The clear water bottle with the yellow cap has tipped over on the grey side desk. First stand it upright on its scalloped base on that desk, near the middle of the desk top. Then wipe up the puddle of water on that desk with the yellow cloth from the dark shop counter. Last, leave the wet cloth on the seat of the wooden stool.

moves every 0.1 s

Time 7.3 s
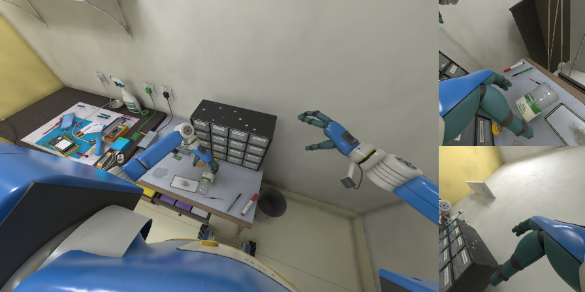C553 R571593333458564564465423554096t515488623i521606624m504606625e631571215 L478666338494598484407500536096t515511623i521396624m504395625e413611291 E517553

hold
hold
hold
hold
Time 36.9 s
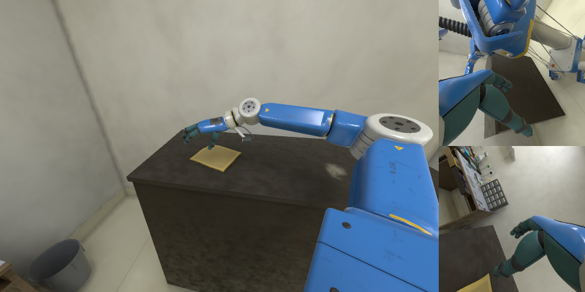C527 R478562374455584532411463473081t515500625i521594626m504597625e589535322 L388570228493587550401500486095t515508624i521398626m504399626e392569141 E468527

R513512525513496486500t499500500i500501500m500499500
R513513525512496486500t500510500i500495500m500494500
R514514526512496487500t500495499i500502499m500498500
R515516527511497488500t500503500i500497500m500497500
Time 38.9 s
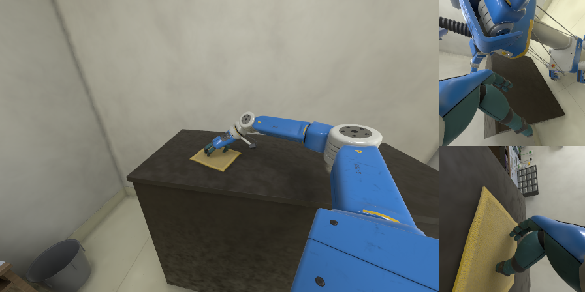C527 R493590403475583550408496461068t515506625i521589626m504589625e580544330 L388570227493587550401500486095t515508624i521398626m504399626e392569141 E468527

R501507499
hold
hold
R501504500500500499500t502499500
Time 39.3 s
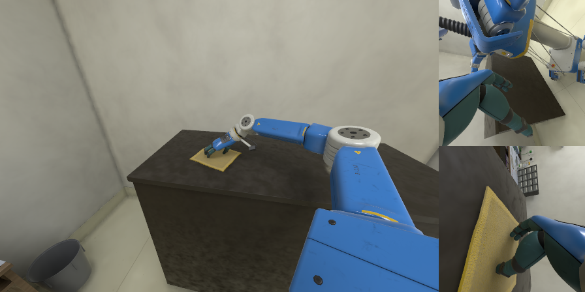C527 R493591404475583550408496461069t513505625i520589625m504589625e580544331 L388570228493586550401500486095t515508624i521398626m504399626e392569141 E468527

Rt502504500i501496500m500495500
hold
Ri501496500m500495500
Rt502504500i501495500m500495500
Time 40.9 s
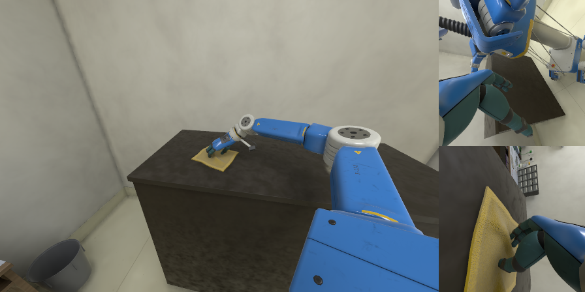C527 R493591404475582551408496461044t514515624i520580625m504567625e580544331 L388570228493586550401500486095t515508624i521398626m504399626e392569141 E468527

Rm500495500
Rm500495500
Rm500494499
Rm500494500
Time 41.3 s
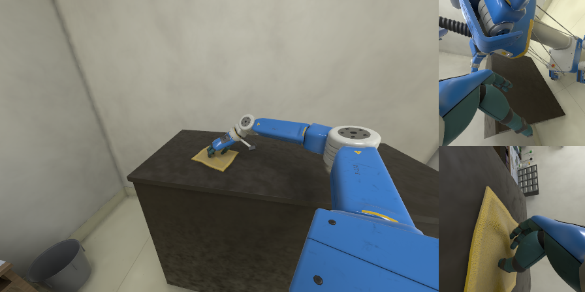C527 R493591404475582551408496461041t514515624i520581625m504561625e580544331 L388570228493586550401500486095t515508624i521398626m504399626e392569141 E468527

Rm500495500
Rm500495500
Rm500495500
Rm500495500
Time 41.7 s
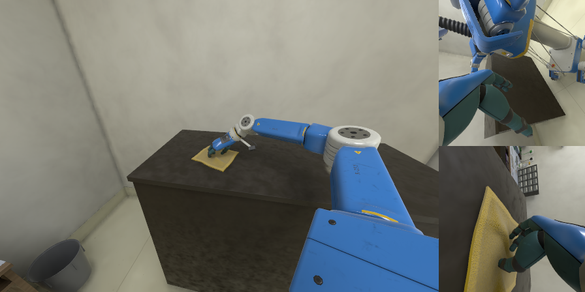C527 R493591404475582551408496461038t514515624i520581625m504554625e580544331 L388570228493586550401500486095t515508624i521398626m504399626e392569141 E468527

Rm500495500
Rm500494499
Rt501504500i501498500m500499499
Rt501511499i501494500m500498498
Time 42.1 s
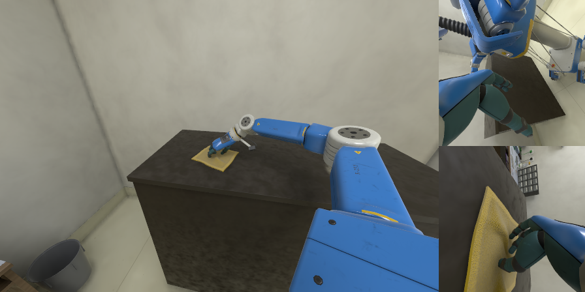C527 R493591404475582551408496461035t514515624i520581625m504549625e580544331 L388570228493586550401500486095t515508624i521398626m504399626e392569141 E468527

Rt502518498i501489500m500497498
Rt502518497i501487499m500495498
Rt502514497i501488498m500494498
Rt501510498i501490498m500494499
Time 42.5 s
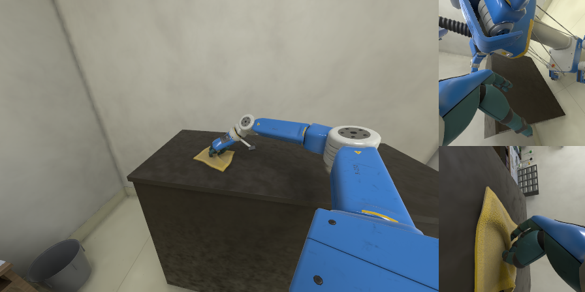C527 R493591404475582551408496461010t516533622i520571624m504545623e580544331 L388570228493586550401500486095t515508624i521398626m504399626e392569141 E468527

R502501501i501492499
R502495501t500505500
R502484499t500505499i500495500
R502470495t500506498i500495499
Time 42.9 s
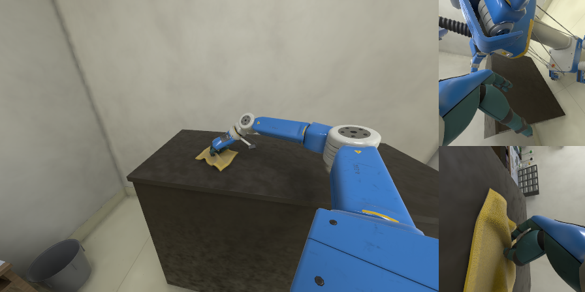C527 R493589404476583550408497461000t516538621i521563623m504542623e580543330 L388570228493587550401500486095t515508624i521398626m504399626e392569141 E468527

R502457489t500506498
R501449483i500497500
R502448477i500497500
R502455469t500504499
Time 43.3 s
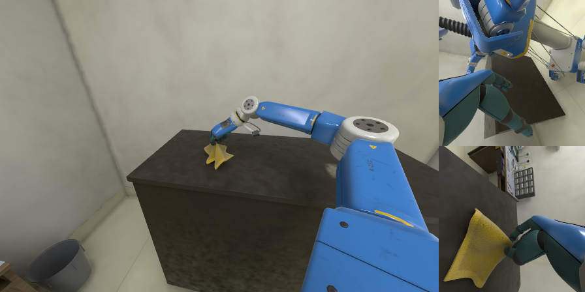C527 R494570398476583551408497461000t517541620i521560623m504542623e583537327 L388570228493587550401500486095t515508624i521398626m504399626e392569141 E468527

R503464461i500497499
R503472454
R503479457t500505499i500497499
R502486467
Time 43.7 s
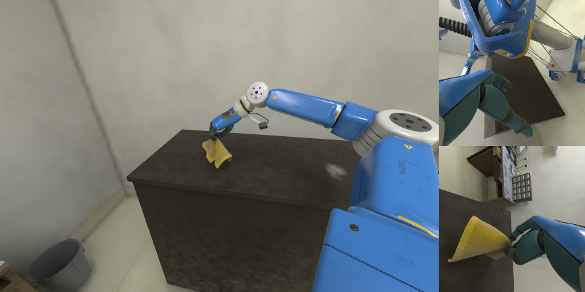C527 R495558381476583551408497461000t517542621i521560623m504542623e591532319 L388570228493587550401500486095t515508624i521398626m504399626e392569141 E468527

R501492481
R501497492
Ri500496499
hold
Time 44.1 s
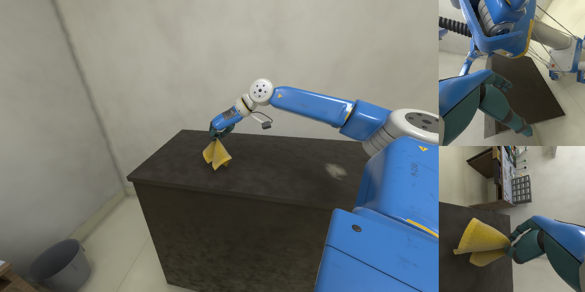C527 R495557376476583551408497461000t517542621i521561624m504542623e593531317 L388570228493587550401500486095t515508624i521398626m504399626e392569141 E468527

hold
hold
hold
hold
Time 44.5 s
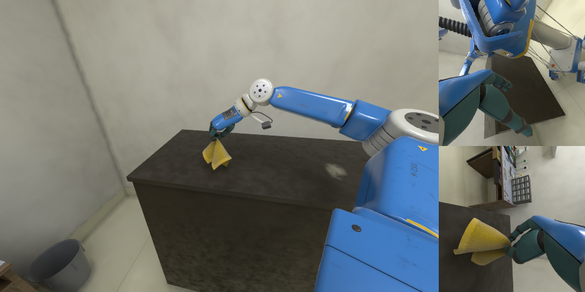C527 R495557376476583550408497461000t517542621i521560624m504542623e593531317 L388570228493587550401500486095t515508624i521398626m504399626e392569141 E468527

hold
hold
hold
hold
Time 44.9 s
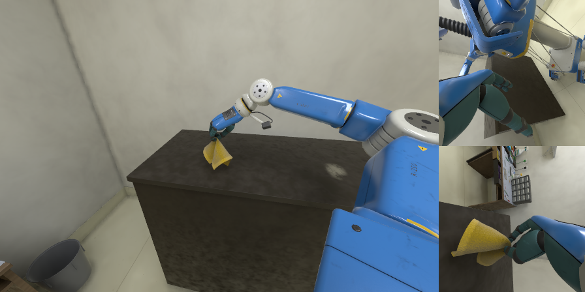C527 R495557376476583550408497461000t517542621i521560624m504542623e593531317 L388570228493587550401500486095t515508624i521398626m504399626e392569141 E468527

hold
hold
hold
hold
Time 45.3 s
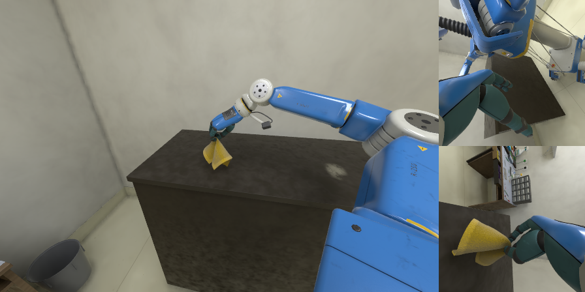C527 R495557376476583550408497461000t517542621i521560624m504542623e593531317 L388570228493587550401500486095t515508624i521398626m504399626e392569141 E468527

hold
hold
hold
hold
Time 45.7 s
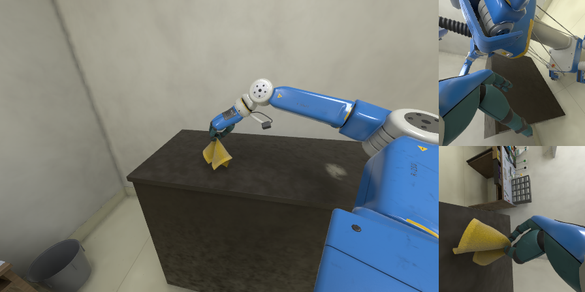C527 R495557376476583550408497461000t517542621i521560624m504542623e593531317 L388570228493587550401500486095t515508624i521398626m504399626e392569141 E468527

hold
hold
hold
hold
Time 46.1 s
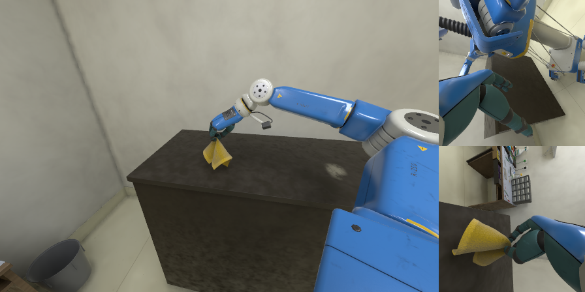C527 R495557376476583550408497461000t517542621i521560624m504542623e593531317 L388570228493587550401500486095t515508624i521398626m504399626e392569141 E468527

hold
hold
hold
hold
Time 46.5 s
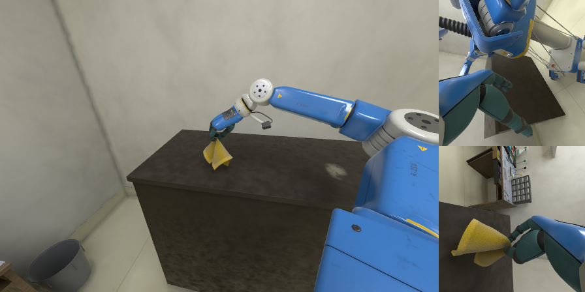C527 R495557376476583550408497461000t517542621i521560624m504542623e593531317 L388570228493587550401500486095t515508624i521398626m504399626e392569141 E468527

hold
hold
hold
hold
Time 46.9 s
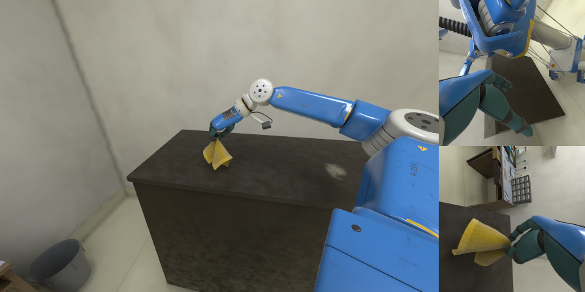C527 R495557376476583550408497461000t517542621i521560624m504542623e593531317 L388570228493587550401500486095t515508624i521398626m504399626e392569141 E468527

hold
hold
hold
hold
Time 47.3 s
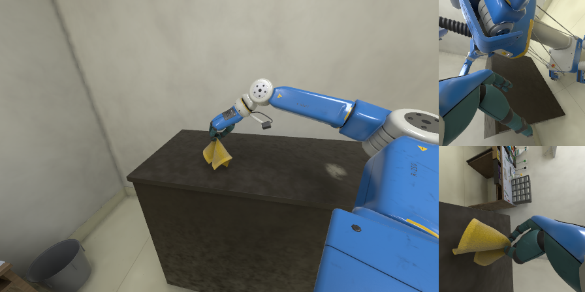C527 R495557376476583550408497461000t517542621i521560624m504542623e593531317 L388570228493587550401500486095t515508624i521398626m504399626e392569141 E468527

hold
hold
hold
B502504505
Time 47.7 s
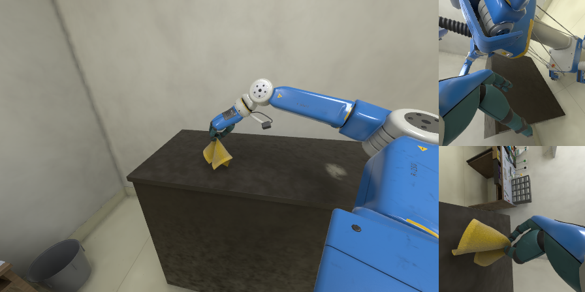C527 R495557376476583550408497461000t517542621i521560624m504542623e593531317 L388570228493587550401500486095t515508624i521398626m504399626e392569141 E468527

B504510514
B506519524
B508526534
B511533543
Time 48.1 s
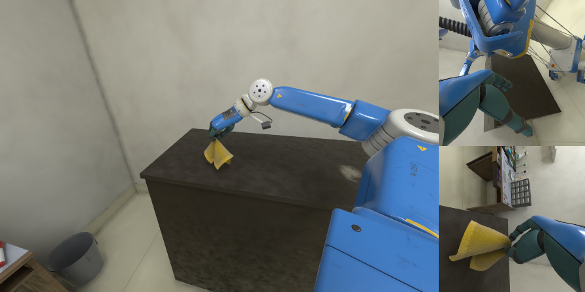C527 R494557376475583550408496461000t517542621i521560624m504542623e590531316 L387569227492587549401499486095t515508624i521398626m504399626e390569139 E467527

B513539551
B515545558
B516550566
B516554572
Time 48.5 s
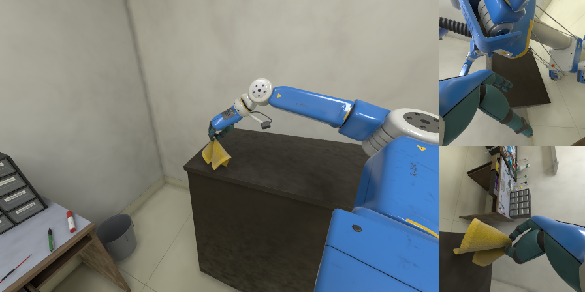C527 R494557376475583550408497461000t517542621i521560624m504542623e591531316 L388570227493587549401500486095t515508624i521398626m504399626e391569140 E467527

B517559578
B518563582
B519564584
B519566586
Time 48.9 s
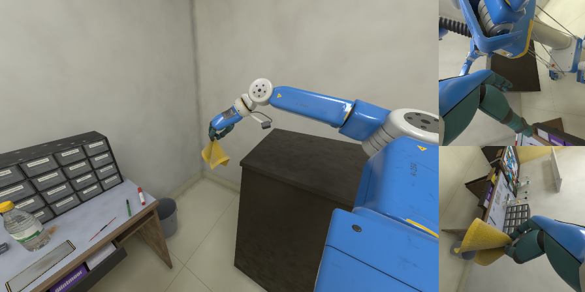C527 R495557376476583550408497461000t517543621i521561624m504541623e592531316 L388570227493587550401500486095t515508624i521398626m504399626e392569140 E468527

B519567588
B519566586
B519565585
B518562581
